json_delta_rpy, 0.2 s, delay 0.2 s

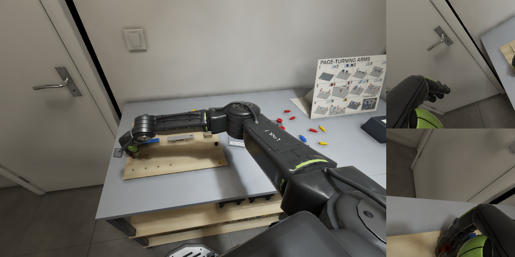R 543 51 33, 0 0 -100, 80 60 0, 5, tips 15 36 125, 24 57 126, 6 56 125, -10 40 60, -21 40 55. L 378 274 375, 0 0 -100, -100 0 0, 96, tips 15 12 123, 21 -106 124, 4 -106 125, -13 -107 122, -28 -104 102. Base. Head -23 46. Camera 97 -30 574, 64 -27 -72, -39 -92 0

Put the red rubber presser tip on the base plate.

{"right": {"position": {"x": -1.3, "y": -5.5, "z": 14.9}, "rotation": {"roll": 0.4, "pitch": -0.1, "yaw": 0.5}, "grip": 0.00, "ring": {"ring_x": 0.0, "ring_y": 1.0, "ring_z": -0.2}, "little": {"little_x": -0.3, "little_y": 0.9, "little_z": -1.6}}, "left": {"position": {"x": 0.1, "y": 0.4, "z": -0.1}}}
